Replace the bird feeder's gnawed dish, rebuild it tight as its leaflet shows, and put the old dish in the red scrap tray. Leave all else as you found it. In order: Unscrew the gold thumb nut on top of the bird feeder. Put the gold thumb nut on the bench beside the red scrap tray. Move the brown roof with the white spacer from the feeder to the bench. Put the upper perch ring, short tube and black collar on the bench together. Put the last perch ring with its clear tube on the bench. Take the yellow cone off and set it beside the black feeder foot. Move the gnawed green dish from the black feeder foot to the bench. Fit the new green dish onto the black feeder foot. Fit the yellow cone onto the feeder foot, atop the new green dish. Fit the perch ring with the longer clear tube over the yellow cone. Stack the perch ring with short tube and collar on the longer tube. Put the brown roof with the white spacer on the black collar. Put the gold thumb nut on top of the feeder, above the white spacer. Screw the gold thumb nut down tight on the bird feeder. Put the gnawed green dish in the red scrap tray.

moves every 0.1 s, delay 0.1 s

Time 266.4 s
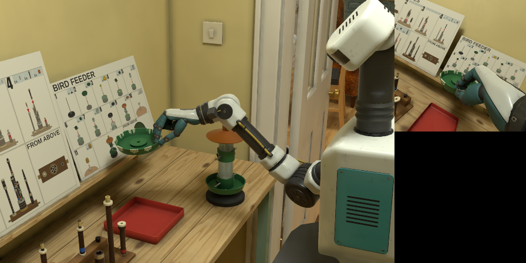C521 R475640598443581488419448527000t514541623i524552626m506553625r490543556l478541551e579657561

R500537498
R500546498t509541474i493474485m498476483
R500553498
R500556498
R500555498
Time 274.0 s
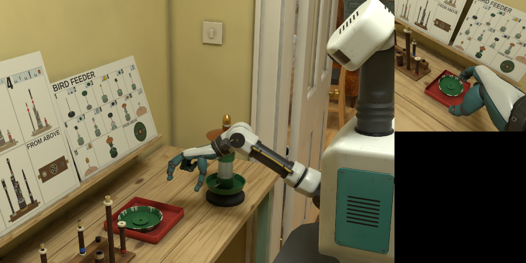C521 R492670596464591481409470530073t515503624i524590626m506591626r490540566l479539559e596662560

done
